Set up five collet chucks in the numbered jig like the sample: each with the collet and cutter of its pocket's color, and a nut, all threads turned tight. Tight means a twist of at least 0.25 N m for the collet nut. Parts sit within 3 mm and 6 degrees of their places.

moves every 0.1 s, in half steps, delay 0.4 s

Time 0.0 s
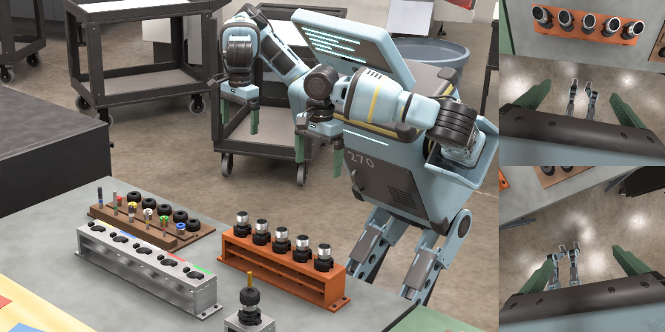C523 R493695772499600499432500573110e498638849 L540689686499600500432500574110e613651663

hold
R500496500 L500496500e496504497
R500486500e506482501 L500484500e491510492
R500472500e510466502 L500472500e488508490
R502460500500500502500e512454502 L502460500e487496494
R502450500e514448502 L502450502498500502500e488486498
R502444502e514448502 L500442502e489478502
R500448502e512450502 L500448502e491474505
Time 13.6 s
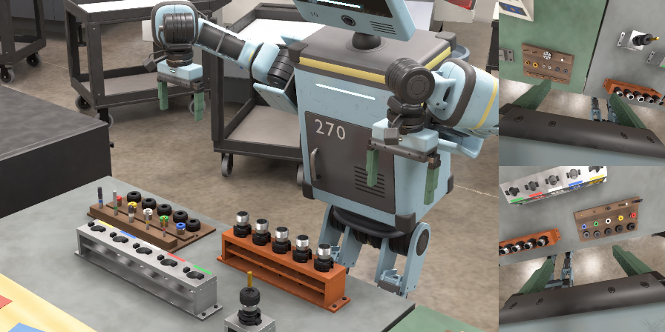C523 R457662711500600500424500565110e450623786 L568655581500600500425500566110e638625603

R512512492500500500460
R525528482500500500460
R542548469500500500460
R554564459498500500460
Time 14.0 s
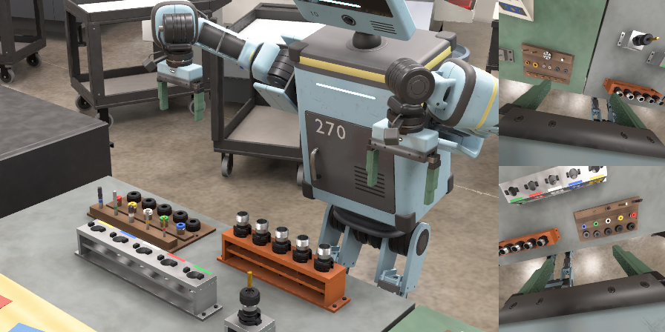C523 R457662711500600500424500565110e450623786 L568655580500600500425500566110e638625604

R561574452498500500473
R564576450e494490432
R566576451
R566576451
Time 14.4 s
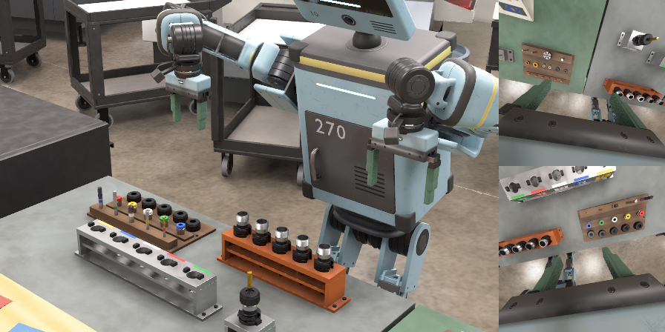C523 R463670706500600500424500565068e449622782 L568655581500600499425500566110e638625604

R566578451
R566578451e505508403
R561576454e508512406
R554572459498498500500e511520413
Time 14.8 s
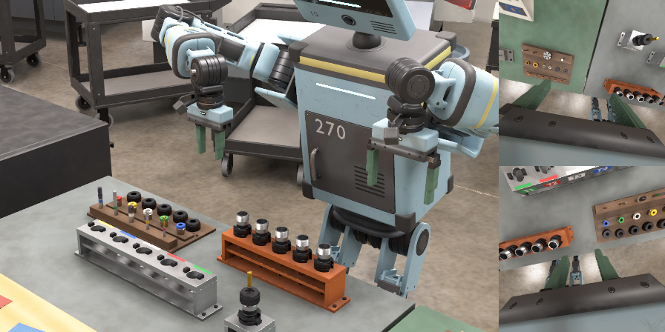C523 R477686695500600500424500565048e448621768 L568655581500600499425500566110e638625604

R540558470
R522538481
R510520492
R502508498
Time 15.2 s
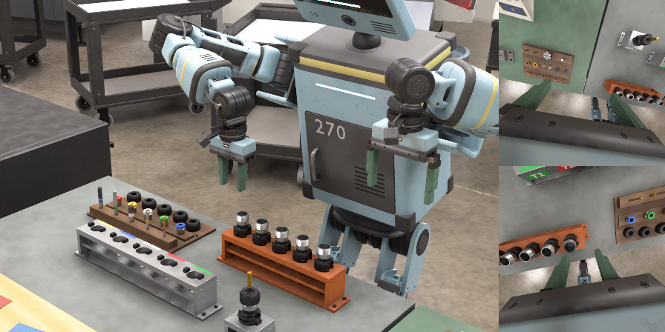C523 R490703685500600500424500565048e448623747 L568655580500600499425500566110e638625603

hold
hold
hold
R500512498500502500500
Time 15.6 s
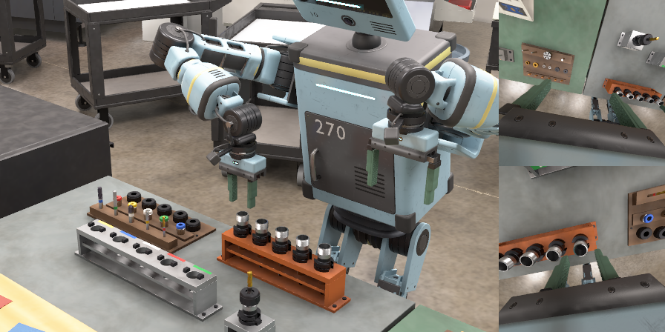C523 R495710682500600500424500565048e450627737 L568655581500600499425500566110e638625603

R501526496
R500540498
R500544498
R500538500
R500526500
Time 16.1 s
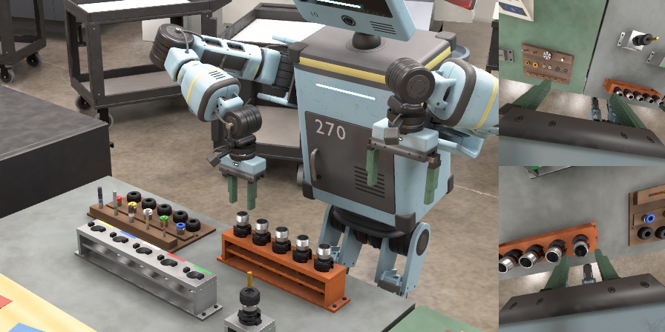C523 R495712681500600500424500565048e450627737 L568655581500600499425500566110e638625603

R500514500
hold
hold
R500500500500500498460
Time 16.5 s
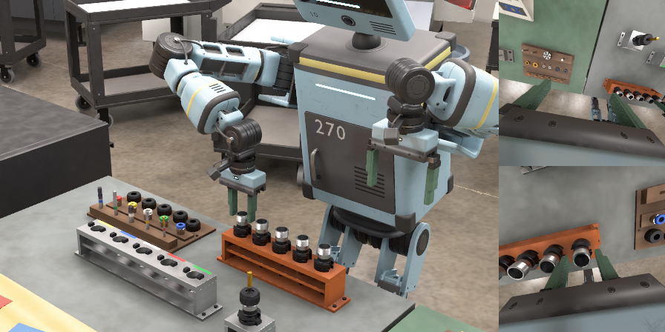C523 R495720681500600500424500566048e449633734 L568655580500600499425500566110e638626603

R500500500500500498460
R500500500500500500460
hold
R500496502
R500482500e504484503
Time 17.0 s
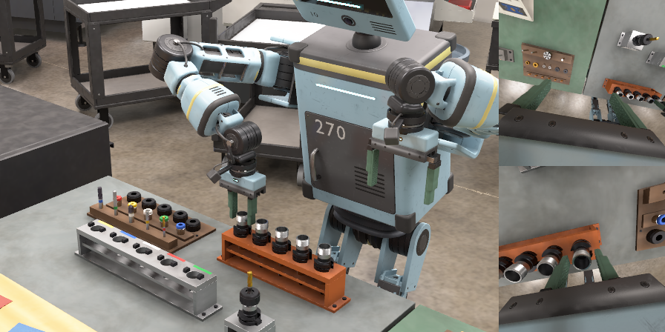C523 R495721681500600500424501565041e449634734 L568655580500600499425500566110e638625603

R500460500e504470511
R500430500e505458519
R498406500e505452527
R496394497e507450532
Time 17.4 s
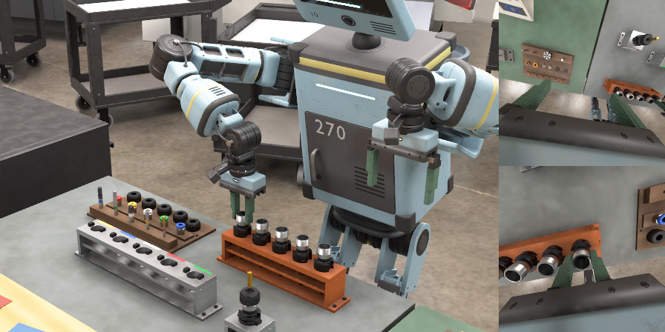C523 R495721681501600500424501566032e449634734 L568655580500600500425500566110e638626603

R488392498e508452536
R464404500e502464547
R437422503500502500500
R412452505
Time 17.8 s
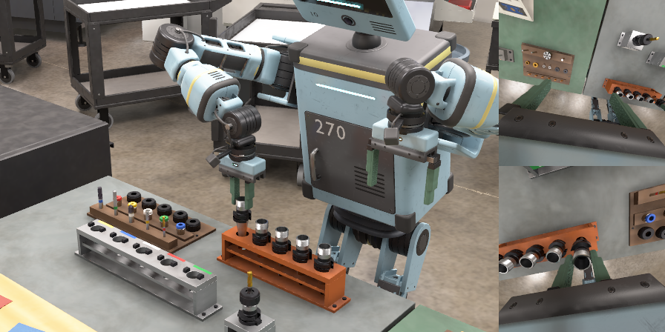C523 R494708681501600500424500565032e450626738 L568655580500600500425500566110e638626603

R397482506
R393500508
R393506508e487524538
R393508508e491520529
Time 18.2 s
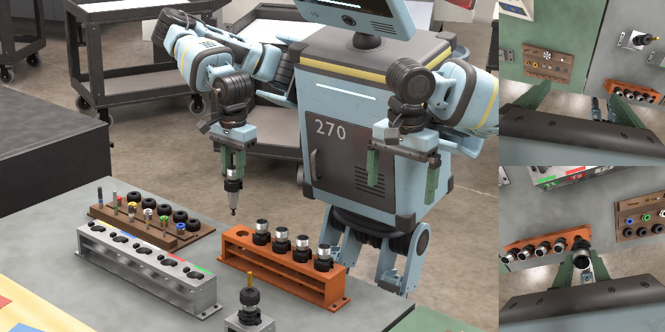C523 R487688682501600500425501566032e450619747 L568655580499600499425500566110e638625603

R393508508e493516527
R393506508e495516517
R393508508e494518509
R391510507e495516503
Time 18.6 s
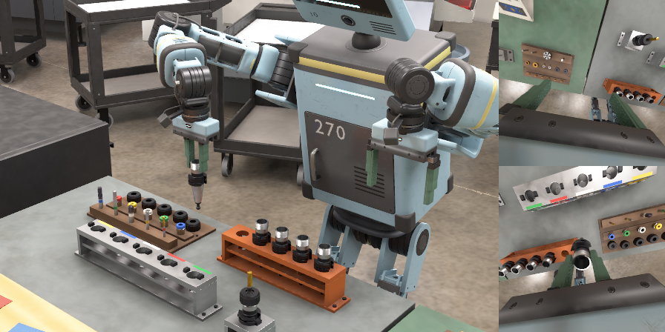C523 R465687683501600500425501566032e447624757 L568655580500600499425500566110e638626603

R393508508
R393506506
R395508506
R400510505
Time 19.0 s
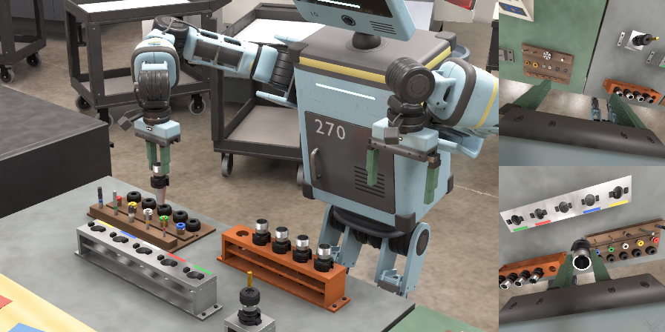C523 R441690685501600500425501566032e445628761 L568655581499600499425500566110e638625603

R410512504
R435516503e501512470
R461514501
R484506499
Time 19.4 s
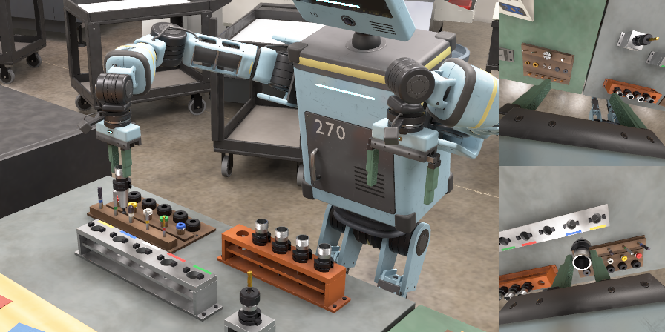C523 R418692687501600500425501566032e444632759 L568655581500600499425500566110e638625603

hold
hold
hold
hold
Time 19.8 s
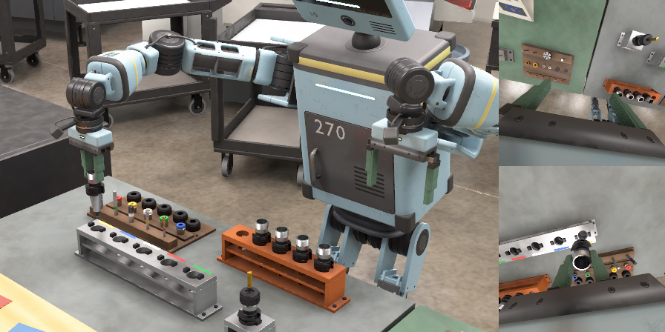C523 R403696688501600499425501566032e444635753 L568655580500600499425500566110e638625603

hold
hold
hold
R502496498
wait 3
R500510502500498500500
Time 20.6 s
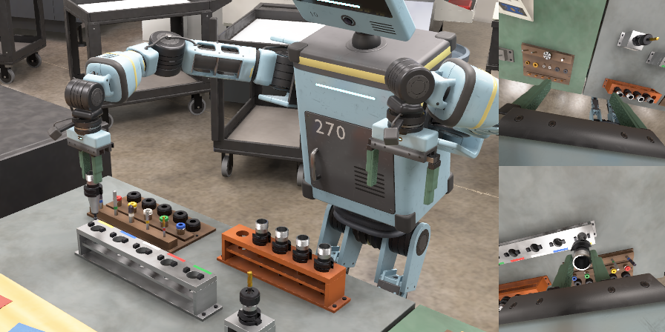C523 R403696688501600499425501566032e444636752 L568655580500600499425500566110e638625603

R500526502
R500546502
R500558500
R502564500
R502560500e497524491
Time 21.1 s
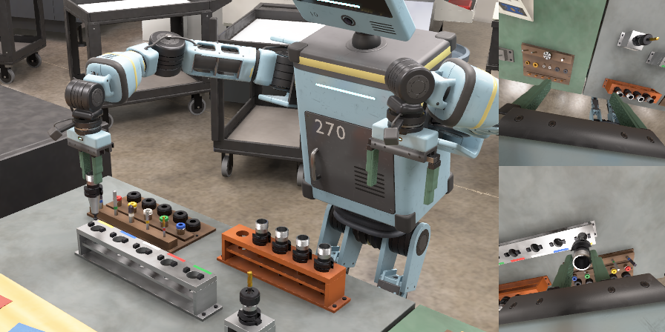C523 R403697687501600499425501566032e444636752 L568655580500600499425500566110e638625603

R502550502e498516489
R502538500
R502528500
R500520500
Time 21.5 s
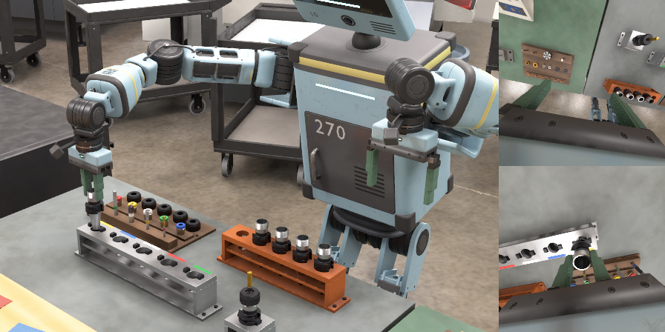C523 R403710688501600499424501565032e443642752 L568655580500600500425500566110e638625603

R500510500
hold
hold
hold
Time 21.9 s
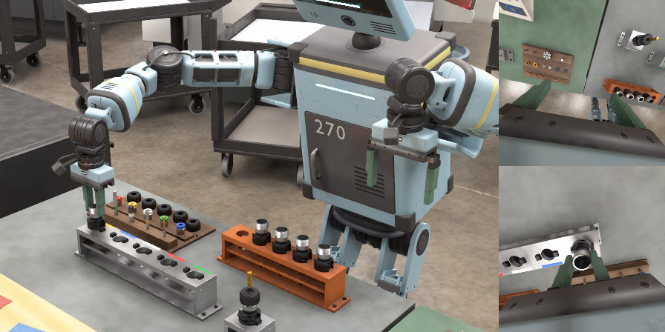C523 R403720688501600500424501566032e443646750 L568655580500600499425500566110e638625603

R500504500500500498513
hold
hold
hold
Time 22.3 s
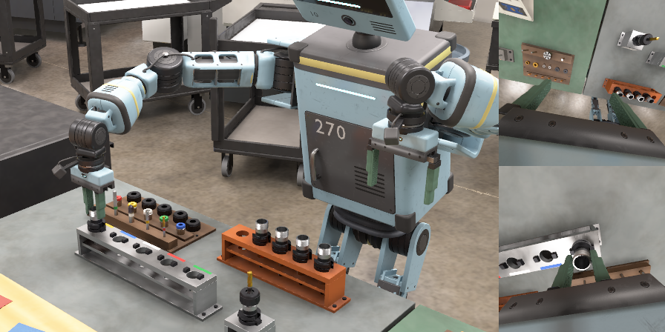C523 R403721688501600499425501566032e443646750 L568655581500600499425500566110e638625603

R502498502
R512496514
R526492527500500500503
R551488535
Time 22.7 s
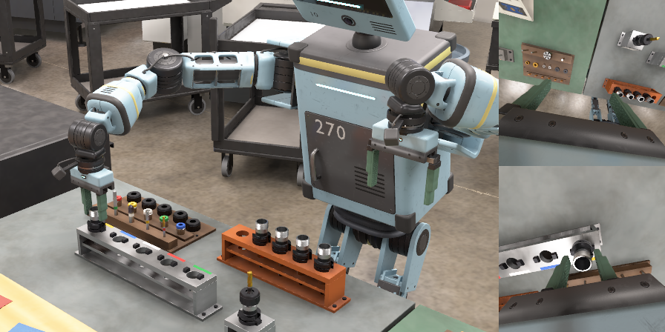C523 R403722688501600500424501566045e443647750 L568655580500600500425500566110e638626603

R573486535
R592486518e501476551
R602486496e503474527
R605488478500500500500
